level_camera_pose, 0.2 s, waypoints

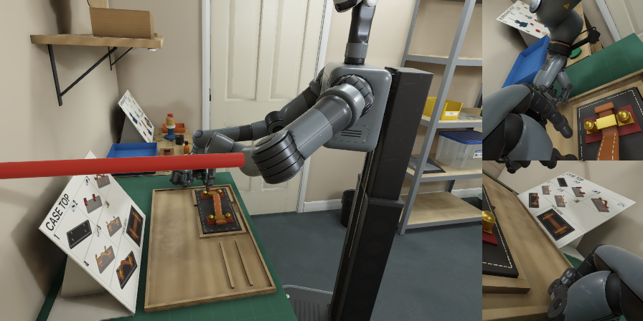R -229 610 1120, -21 91 -37, -45 -42 -79, 0, tips 35 62 81, 22 20 98, 6 44 75, -13 40 67. L -110 512 994, -4 100 3, 58 5 -81, 9, tips 17 -28 123, 25 -64 125, 6 -43 74, -13 -40 66. Base. Camera 1440, 2 38 92, 100 -5 0
R443652530479591463455458421000t500500500i500500500m500500500r500500500 L473628498496600503558505419009t500500500i500500500m500500500r500500500 B500500500

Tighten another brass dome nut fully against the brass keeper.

R443653529480591463455458421002t493482506i505559523r500500501 L476631484497600503562504421009
